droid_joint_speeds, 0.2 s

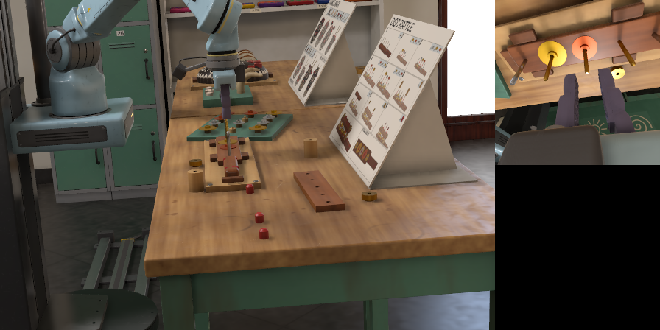R joints 47 54 -16 65 -6 73 -83, 438 -529 99, 0 0 -100, 0 -100 0, 21. Torso joints 505. Base. Camera 397 -2209 405, 5 97 -25, 100 -6 -6

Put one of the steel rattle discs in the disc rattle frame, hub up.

[0.00, -0.06, -0.01, -0.07, -0.07, 0.15, -0.03, 0.71, 0.000, 0.000, 0.000, 0.00]
